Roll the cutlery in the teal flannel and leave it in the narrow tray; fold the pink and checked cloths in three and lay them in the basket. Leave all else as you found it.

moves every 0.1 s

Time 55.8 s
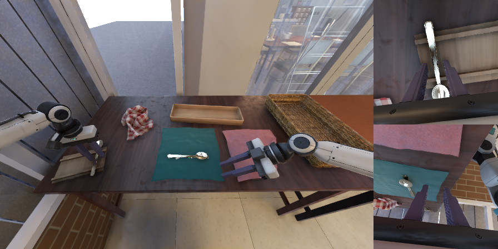C544 R537620309425566502498500400034e633550253 L397629331501600500404500473036e373553260 E500545

L500500500500500500464
hold
hold
hold
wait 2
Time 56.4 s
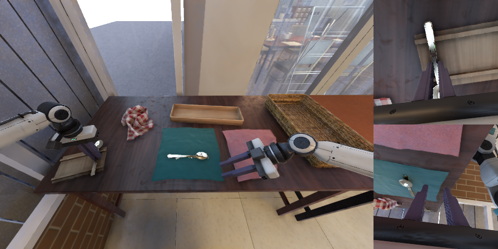C544 R537620309425566502498500400034e633550253 L397629331501600499404500473010e373553260 E500545

hold
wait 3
L500495500
L501490500500501500500e499494501
L504485501500503500500e499493501
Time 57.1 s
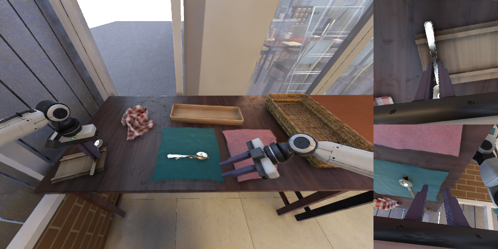C544 R537620309425566502498500400034e633550253 L397627331501600500404500473010e372551260 E500545

L509481500500505500500e500494503
L518480500500510500500
L527482501500515500500
L534486501500519500500
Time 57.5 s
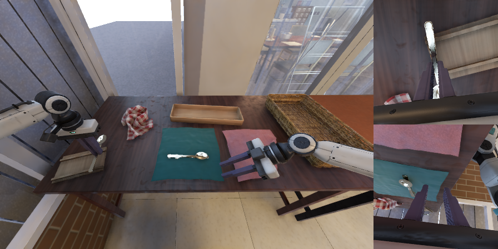C544 R537620309425566502498500400034e633550253 L403620331500600500401500484010e373550262 E500545

L538489501500522500500
L540491501500522500500
L541493501500522499500
L542495501500522499500
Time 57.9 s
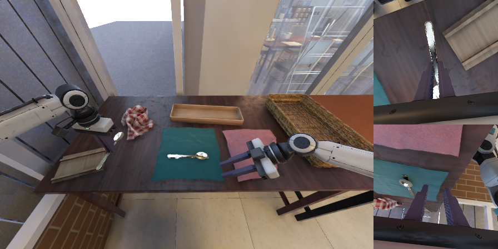C544 R537620309425566502498500400034e633550253 L422615331500600500402500521010e378551270 E500545

L543498500500522500500
L545501500500523500500e519502523
L545503501500523499500
L546503502500522499500
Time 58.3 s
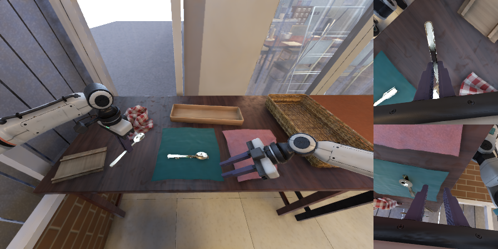C544 R537620309425566502498500400034e633550253 L441615331500600500415500553010e386553280 E500545

L546503501500522500500
L546502501500522500500
L546503501501522499500
L545503501501522499500
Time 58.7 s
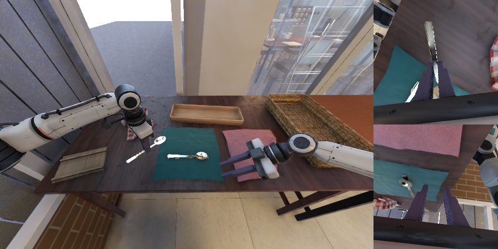C544 R537620309425566502498500400034e633550253 L461616331500600500437500578010e399555289 E500545

L545503501500522499500
L546502501500522499500e535498519
L546503500501522499500
L546503500501522499500
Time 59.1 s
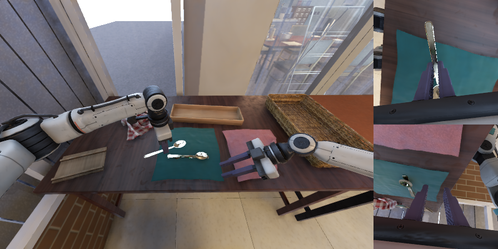C544 R537620309425566502498500400034e633550253 L481618331501600500467501594010e414555297 E500545

L544503501500522500500
L540505501500519500500
L534507501501516499500
L523511500501511499500
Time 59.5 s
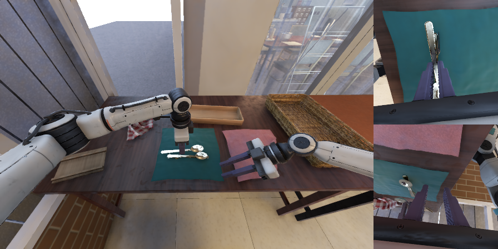C544 R537620309425566502498500400034e633550253 L497620332500600499493501600010e429556301 E500545

L513514500500507499500
L506515500500503500500
L502514500
L500511500
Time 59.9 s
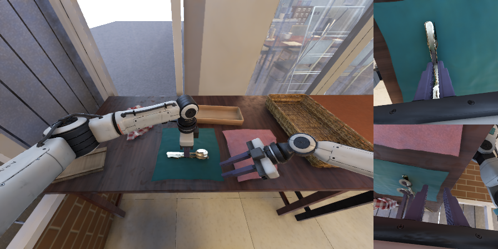C544 R537620309425566502498500400034e633550253 L502626332500600500502500600010e433558301 E500545

L500507500
L500503500
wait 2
L500500500500500500514
hold
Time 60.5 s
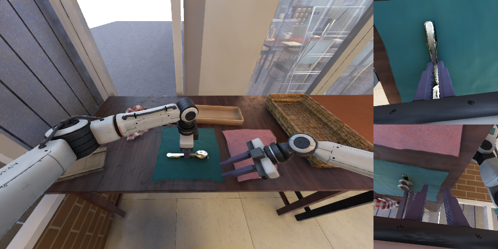C544 R537620309425566502498500400034e633550253 L502628332500600500502500600010e433559301 E500545

hold
hold
hold
hold
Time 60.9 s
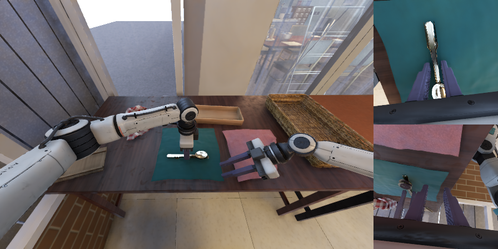C544 R537620309425566502498500400034e633550253 L502628332500600500502500600024e433559301 E500545

L500499500
L500496500
L499491500
L497486498500500498500
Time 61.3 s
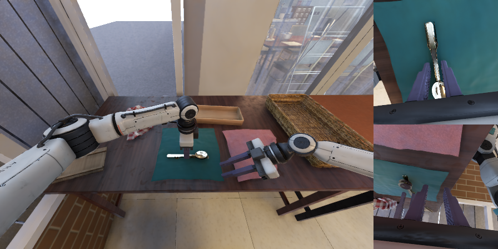C544 R537620309425566502498500400034e633550253 L502625331501600500502500600024e433559301 E500545

L494484496500500495504
L487485492500500491500
L480489488499500486506e449503486
L474495483499500482500
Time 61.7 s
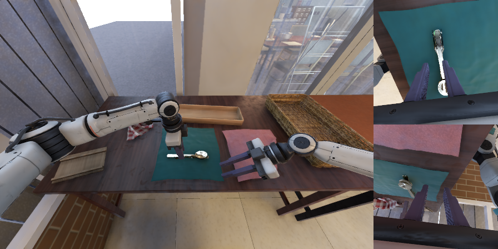C544 R537620309425566502498500400034e633550253 L495620328517598500502500600030e419559298 E500545

L470499480499500479500
L469500479499500477500
L469500480499500477504
L469501479499500477500
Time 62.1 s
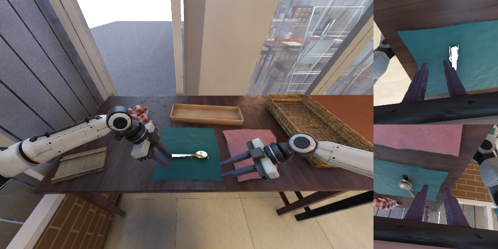C544 R537620309425566502498500400034e633550253 L482620319549587499502500600034e390564279 E500545

L469501479499500478500
L471501482499500480500
L475500485500500482500
L482500489500500487500
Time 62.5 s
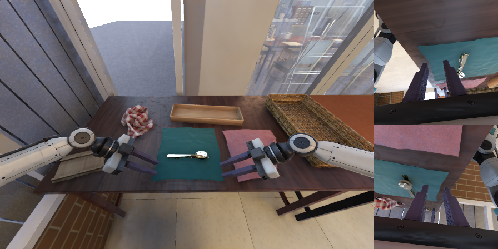C544 R537620309425566502498500400034e633550253 L470620311572570499501500600034e374563257 E500545

L488500493500500492500
L494501497500500496500
hold
hold
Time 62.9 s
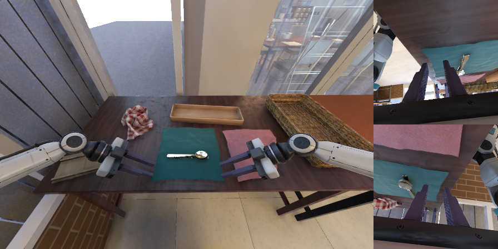C544 R537620309425566502498500400034e633550253 L468620310576566499501500600034e372562252 E500545

hold
R498504500 L502503499
R496508500 L504508499
R495513500 L505513499
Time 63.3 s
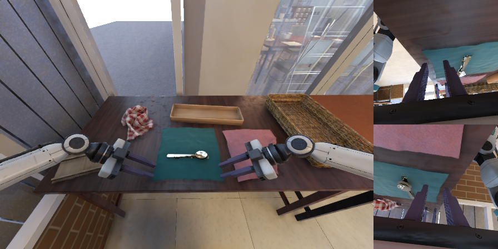C544 R536622309425566502498500400034e633551254 L469622310575566499502500600034e372563252 E500545

R494516500 L506516500
R495516500500500500500 L505516500
R497514500 L503514499
R499510501 L502510499
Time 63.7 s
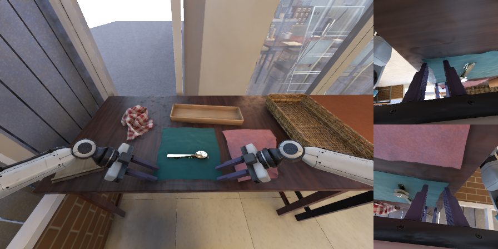C544 R534629309425566501498500400034e631554256 L471629309575566499502500600034e374566253 E500545

R500506501500500500488 L500506500500500500488
R500502502 L500503503
R500502505500500500490 L499503505500500500490
R500502507 L499503507
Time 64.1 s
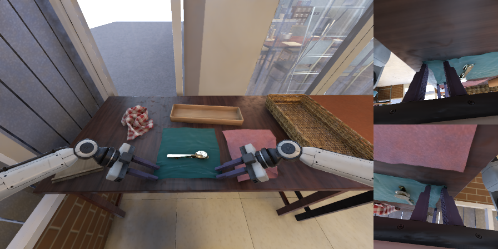C544 R534629310424565501498500400023e630556257 L471629311576565499502499600025e375567254 E500545

R501502507500500499490 L499503507
R501502507500500499490 L499503506499500501490
R501502507500500499490 L499503506499499501490
R501502504500500499493 L499503505500499501490
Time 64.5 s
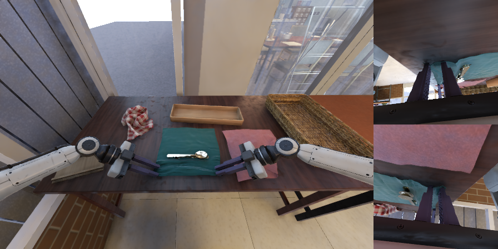C544 R534629313425566501499500400013e629556259 L471629314576565499501500600021e376568255 E500545

R501502502500500500493 L499503502500500501490e500497503
R501501501500500500493 L499503500499500501494
L499503500499500501494
R500502500500500499495 L499503500500500501495
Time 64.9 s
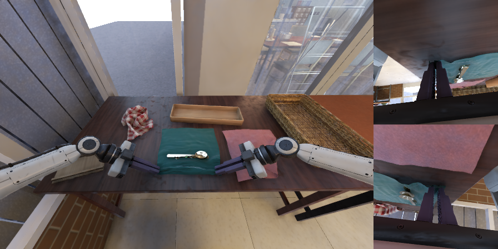C544 R534629313424565501499500400009e629556259 L471629314576565499501500600004e376567256 E500545

R501502500500500499495
R501502500500500499495
hold
hold
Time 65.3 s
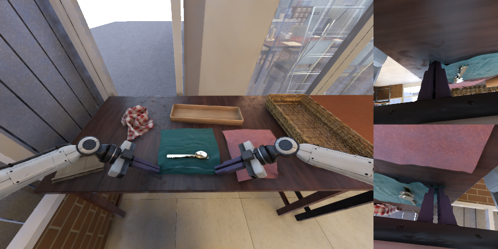C544 R534629313425566501499501400008e629556259 L471629314576565499501500600002e376567256 E500545

hold
R501500501496503500500 L499501500496497501500
R501498502492507500500 L498499502492494501500
R501495505486512499500 L498496504486489501500
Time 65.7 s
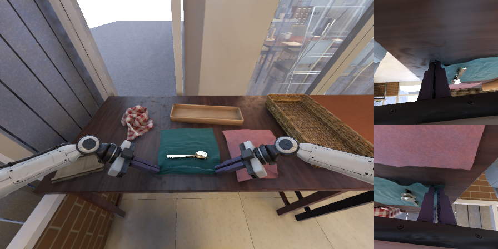C544 R534629313424565501494495400008e629556259 L471629314576565499497506600002e376567256 E500545

R502491507481517499500 L499492506480483501500
R501489509476521500500e500490506 L499489508476479501500
R501488509473524501500 L499488510473477501500
R501489511472525500500 L499489511472475501500
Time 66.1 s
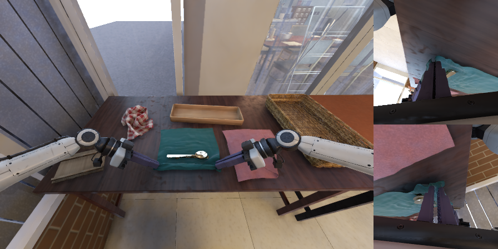C544 R534624317425566502462458418008e629553261 L471624318575566498464543583002e376565259 E500545

R502490512472524500500 L499490512472475500500
R501492512472524500500 L499492512472475500500
R501494512472525500500 L499493513471475500500e503494510
R502494513472525500500 L498495513471475501500
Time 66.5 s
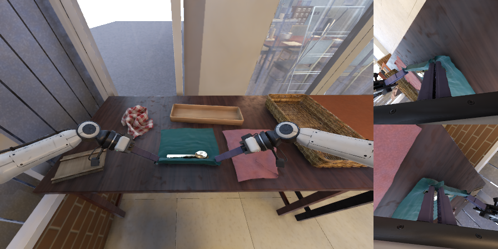C544 R534621322425566501441433455008e628550264 L471621323576565499443568546002e377563262 E500545

R503496513472525500500 L498496513472476501500
R502498513471525500500e495494510 L498498513472475501500
R501498513472524501500e495493510 L498498513472475500500
R501500509479519501500 L499500509479481500500
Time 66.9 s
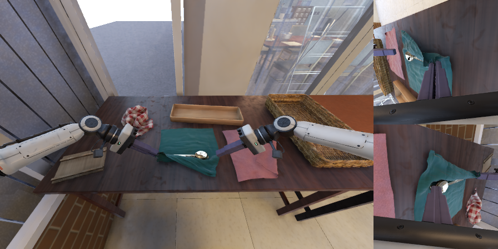C544 R536620328425566501435425515000e626548269 L470620329576566499435575486002e379562266 E500545

R500500504490509500500 L500500504490491500500
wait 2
R500500500500500500500 L500500500500500500500
hold
R500500500500500500509
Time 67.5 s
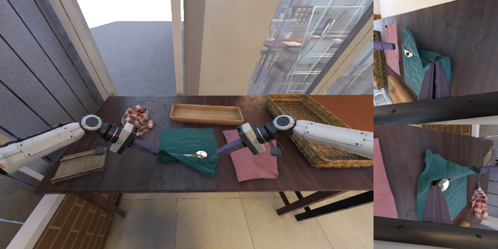C544 R535619329425566501436426522000e625548270 L470620329575566499436574480002e380562267 E500545

R500500499503498500500
R499500497506494500516
R499500495512489500500
R498500493518484500508
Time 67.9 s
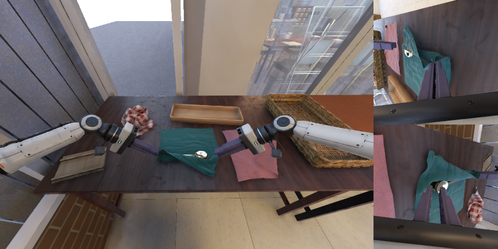C544 R535619327425566501435425509016e626548269 L470620329575566499436574480002e380562267 E500545

R498499490524480500500
R498499488527476500507
R498500488528475499500
R497500488529475499500e503502494
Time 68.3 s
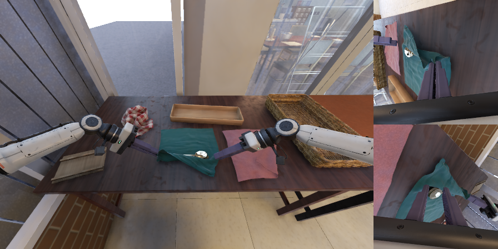C544 R534619323425566501440432459031e627550265 L470620329575566499436574480002e380562267 E500545

R494501489529475500500e504501493
R492503489530475499505e502503495
R489505489530476499500e501505496
R486507490530477499500e500507497
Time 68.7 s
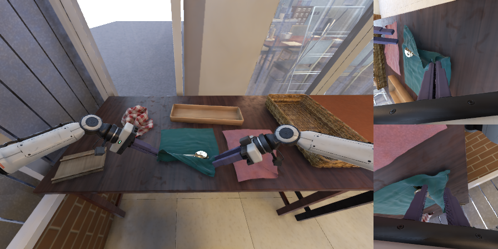C544 R531620318425566503463462415036e629551263 L470620329575566499436574480002e380562267 E500545

R485508492527479499500e499506500
R486509493524482499500
R490511495517488499500
R494513497511493499500
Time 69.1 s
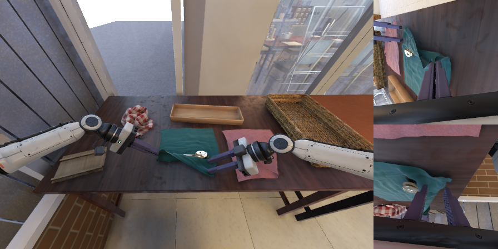C544 R525624315425566507487495401036e628554263 L470619329575566499436574480002e380562267 E500545

R497513498505496500500
R499512499
R500508501500500500500
R500505501500500500488
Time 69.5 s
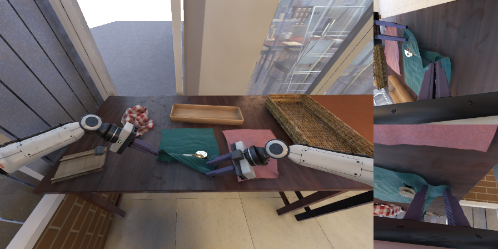C544 R524629314425566507491500400036e627557263 L470619329575566499436574480002e380562267 E500545

R501503502
R501503505500501499490
R501503507500501499490
R502503507500500499490
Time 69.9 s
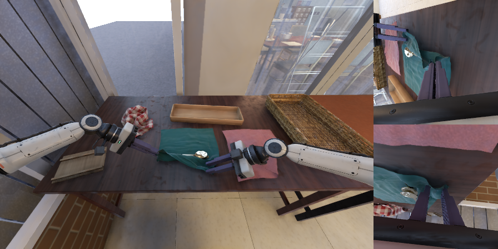C544 R524629316425566507491500400024e626557264 L470619330575566499436574480002e380562267 E500545

R502503507500500500490
R502503507500500500493
R502503505500501499493
R501503502500501499493
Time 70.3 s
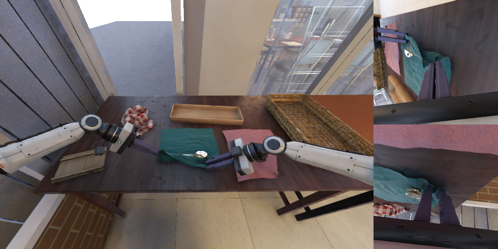C544 R525629319425565507491500400014e626558265 L470619329575566499436574480002e380562267 E500545

hold
R501503500499500499495
hold
hold
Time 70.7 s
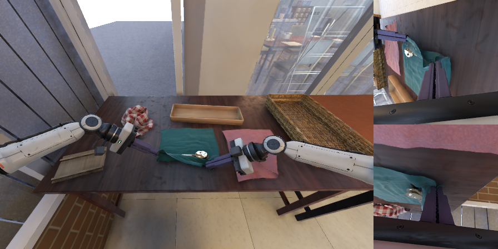C544 R525629319425566507491500400002e625558265 L470619329575566499436574480002e380562267 E500545

hold
hold
R501501501497503500500
R502499502492507500500
R502495504486512501500
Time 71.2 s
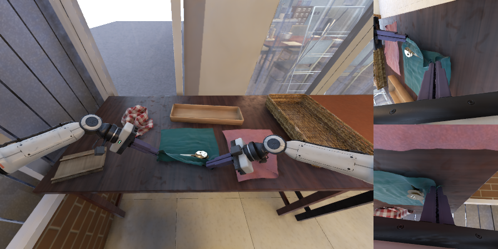C544 R525629319425566507484492402002e625557265 L470619329575566499436574480002e380562267 E500545

R502491506481516501500
R503489506476520502500e500489505
R503488508473523502500
R504488509472524502500
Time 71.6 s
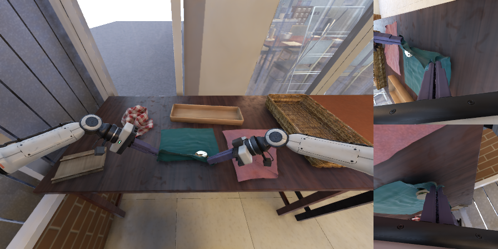C544 R526624322425566506456458421002e625554267 L470619329575566499436574480002e380562267 E500545

R504490509471523502500
R505492510471523502500
R506493510472524502500
R506494510472525501500e499490505 L499500500499499500500
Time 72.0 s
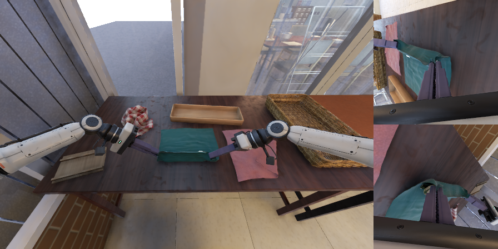C544 R528621326425566505439433458002e625551269 L470619329576565499436574480002e380562267 E500545

R507496510472524501500e498490506 L499500501498498500500
R508498511472524501500e497493506 L497501503496496501500
R509500511472525501500e498495504 L496502504492493501500
R510501511472525500500e498495504 L495502506488489502500
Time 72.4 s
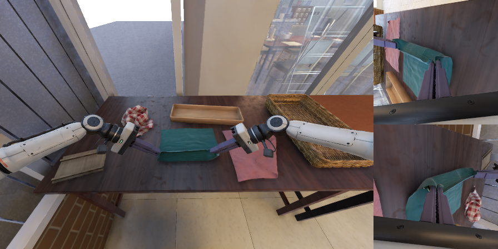C544 R530619330424565503437425519002e623548272 L471620330576564499439572469002e380562268 E500545

R511503510471525500500e499493503 L494503507484486502500
R512504509472525499500e499493503 L493504509480482502500
R513505509472525499500e499492503 L492505508477480502500
R513506508472525498500 L491505508474478503500
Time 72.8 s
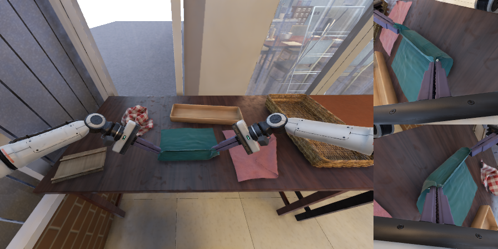C544 R532620333423564501454443568002e621546275 L471621333577564498451557434002e382562270 E500545

R512507507472525498500 L491506508473476503500
R512508506472525498500 L491507507472475503500
R506507503473524500500 L496507505472475501500
R506507502475521500500e498502502 L496507504474477501500
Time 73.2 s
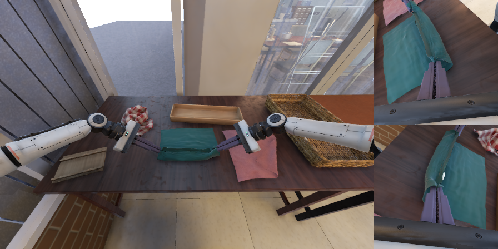C544 R534623335424565502484479596002e620545277 L470623335576565498479522405002e383561272 E500545

R505506501478518499500e499504500 L495506503478480502500
R504505500484514499500e501504498 L495504503484485502500
R504504501491509499500e501505498 L496503502490490501500
R504503501496504499500 L496502501495495501500
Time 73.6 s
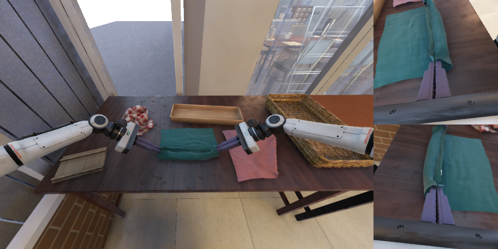C544 R535625335424565501501500600002e620547276 L470625336576565499498501400002e384561273 E500545

L496501501498498501500
hold
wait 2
R502501501500500499538 L496501502500500501538
R502501503 L497501504
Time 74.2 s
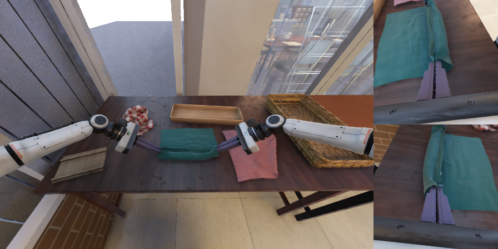C544 R535625335424565501501500600002e620548277 L470625336576565499498500400002e384561274 E500545

R502501505501500499540 L498500505500499501540
R502500506501500500540 L498500506500499501540
R499499505 L500499506
R500500505 L499500506
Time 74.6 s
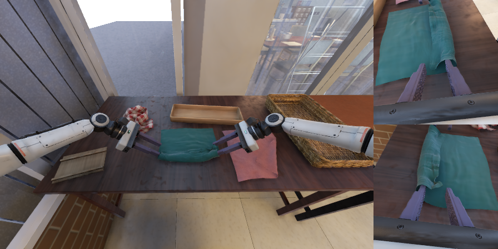C544 R535625338425566501502500600044e619548278 L469625339575566499499500400044e385561275 E500545

R502500506 L498500506
R504500505 L496499505
R506499504 L493498504
R511497502501499499500 L488496503502501500500
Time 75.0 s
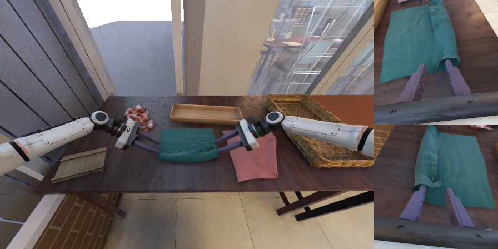C544 R537625340425566501501500600044e618549278 L468625341575566499499500400044e386561276 E500545

R516495501504497499500 L485495502504504500500
R517493499510491500500 L484494499510509500500
R515493498517485500500 L486493498517515500500
R509493496525478500500 L491492496525522500500e494497494
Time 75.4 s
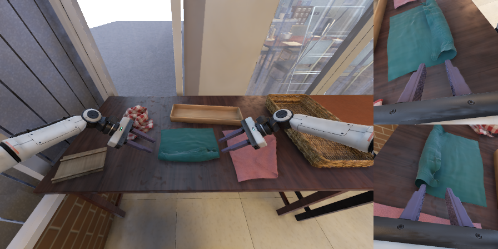C544 R543623340425566501492489599044e621548275 L462623341575566499489511401044e383561273 E500545

R505493495532472500500 L496493495531528499500e495498495
R502492494535469500500e505501494 L499493495535531499500
R502493495535468499503e505499493 L499493495536532500503
R501493495536468499500e504502494 L499493494536532500500
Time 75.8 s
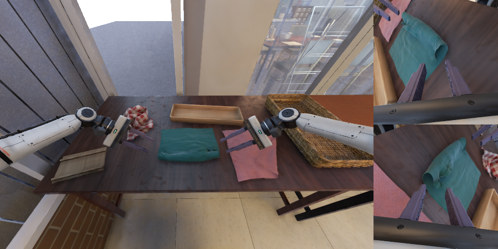C544 R545619337425566501450443565044e623548272 L460619339575566499449558437044e381560271 E500545

R501494494536468500510e505505491 L500494494536532499510
R501495495536468500500e504504493 L500495495536532499500
R500497495536468500507e503502495 L500497495536532500517
R499499496536468500500 L501499496536532500500
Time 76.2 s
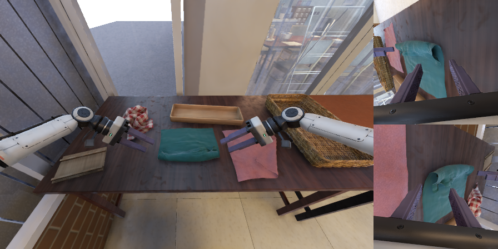C544 R545617335425566501434425507061e625550269 L460617337575566499434575495061e380561268 E500545

R499502496536468500507 L502502496536532500507
R498503497536468500500 L503503496536531499500
R497503497536469500507 L503504496536532499508
R497504496536469500500 L503504497536532500500
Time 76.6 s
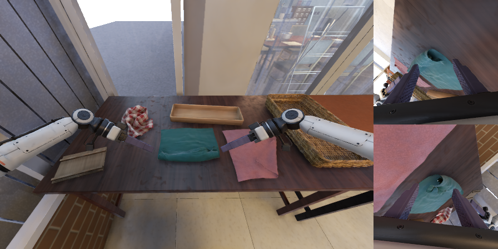C544 R545618334425566501451445432075e625554267 L461618335575566499453555569076e380564267 E500545

R498504496536469499500 L503504497536531500500
R498503497533471499500e500503498 L503503496533529499500e500503497
R498503497529475500500 L502503497528525499500
R498502498521482500500 L501502498521518500500
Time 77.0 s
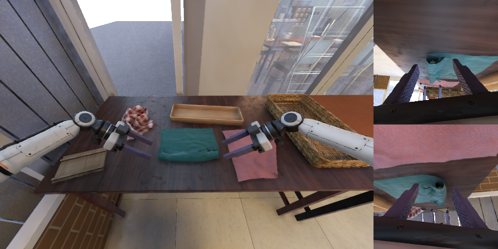C544 R544619332425566501488488402075e626556266 L462619333575566499491513599076e381567266 E500545

R499502498513488500500 L501501499514512500500
R499500499506494500500
hold
L500500500500500500500
